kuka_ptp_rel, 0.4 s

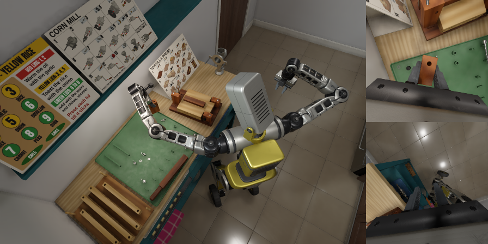R joints 102 81 -76 125 -73 110 -71, 311 -331 217, 0 1 -100, -89 -46 -1, 34. L joints 90 58 -70 51 -83 103 -83, 509 463 179, 7 -32 -94, -98 -20 0, 30. Torso joints 398. Base. Camera -322 381 1279, 50 -6 -87, -27 -96 -9

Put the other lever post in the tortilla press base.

R: PTP_REL {A1 -0.02, A2 0.03, A3 -0.02, A4 -0.02, A5 -0.03, A6 -0.02, A7 -0.05}
L: PTP_REL {A1 1.30, A2 4.56, A3 0.64, A4 18.12, A5 0.02, A6 -0.19, A7 28.99}
L: GRIP(19.3)
